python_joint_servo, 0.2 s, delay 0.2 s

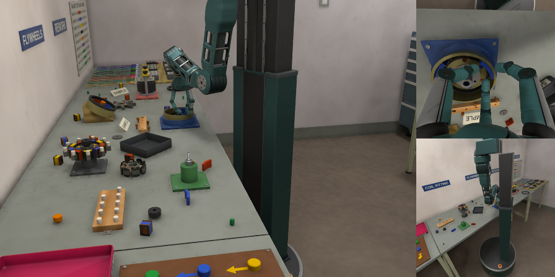R joints 92 5 106 -30 -95 -131, 22 -325 849, 7 14 -99, 87 49 13, 33, tips 0 -23 153, 25 14 152, -19 11 152. Torso joints 727. Base. Camera 965 1040 1321, -58 -74 -34, -78 62 -2
arm.servo_j([1.607, 0.094, 1.844, -0.524, -1.666, -2.281])
arm.gripper.move(0.033)
arm.move_thumb(0.000, -0.023, 0.153)
arm.move_index(0.025, 0.014, 0.152)
arm.move_middle(-0.019, 0.011, 0.152)
torso.move(0.727)
base.move(0.000, 0.000, 0.000)

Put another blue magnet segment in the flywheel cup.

arm.servo_j([1.596, 0.093, 1.868, -0.540, -1.684, -2.290])
arm.gripper.move(0.031)
arm.move_thumb(0.000, -0.024, 0.152)
arm.move_index(0.021, 0.012, 0.152)
arm.move_middle(-0.020, 0.011, 0.152)
